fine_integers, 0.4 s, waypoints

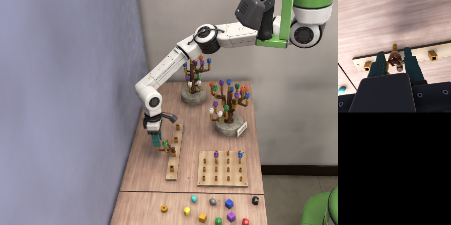R 854 260 106, -1 0 -100, 28 -96 0, 33. Base. Camera 246 1300 1149, 37 -71 -60, -92 -39 -10
85378,26041,10555,31071,4414,-151,3311,0,0,0

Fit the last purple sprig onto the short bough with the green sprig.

84753,25959,15835,31251,3389,204,3311,8,-11,2
